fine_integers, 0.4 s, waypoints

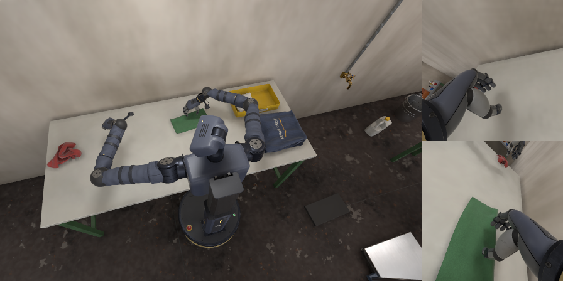R 585 -6 874, 0 3 -100, 6 100 3, 58, tips 15 10 124, 21 83 125, 4 84 125, -13 84 122, -27 86 110. L 536 516 953, 14 12 -98, -75 -64 -19, 45, tips 15 -17 124, 21 -77 126, 4 -76 125, -13 -77 121, -28 -79 109. Base. Camera -368 184 2170, 47 -18 -87, -28 -96 5
58536,-641,87383,-919,-31394,-495,5838,1468,1016,12407,2060,8332,12490,387,8378,12512,-1272,8429,12151,-2720,8614,10961,53619,51623,95328,-26941,12470,-1156,4462,1466,-1697,12440,2121,-7686,12574,351,-7633,12534,-1252,-7745,12147,-2768,-7879,10911,0,0,0

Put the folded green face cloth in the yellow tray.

57770,637,85506,1680,-31320,-495,5877,1470,980,12406,2058,8339,12490,388,8407,12515,-1268,8424,12152,-2709,8611,10962,50061,64692,94207,-27676,9092,-1002,4446,1471,-1674,12440,2115,-7613,12574,354,-7639,12530,-1249,-7761,12149,-2766,-7896,10910,9,1,1
